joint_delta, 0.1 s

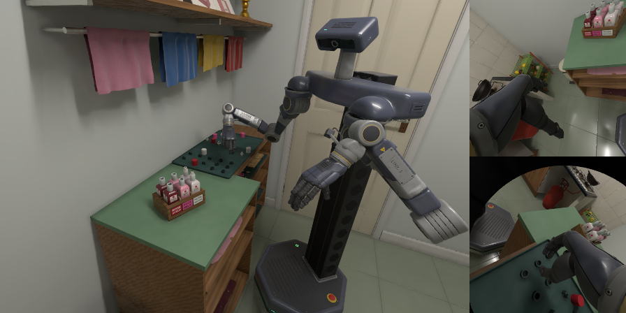R joints 86 43 -55 87 77 -115 -89, 340 -396 106, 1 1 -100, 16 99 1, 25, tips 15 27 124, 23 67 125, 6 67 125, -10 40 66, -21 40 59. L joints 100 62 -54 144 79 -102 28, 293 293 264, 0 0 -100, -100 0 0, 96, tips 15 12 123, 21 -106 124, 4 -106 125, -13 -107 122, -28 -104 102. Torso joints 579. Base. Camera 677 765 678, -26 -85 -45, -96 28 4

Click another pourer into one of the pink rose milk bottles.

R564581387429561497341499t500500500m500501500r500500500l500500500 L499500499500499500501500
